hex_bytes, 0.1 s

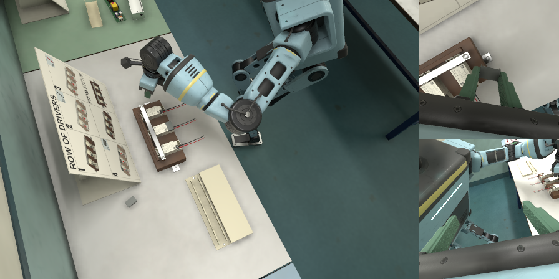R 21 657 1025, 50 35 -79, -86 10 -50, 110. L -128 903 611, -17 98 5, 28 0 96, 32. Base. Camera 1005, 8 90 43, 100 -9 0

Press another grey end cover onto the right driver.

80080080080080080000078B7AF7E585A7FC61FFE2800800800
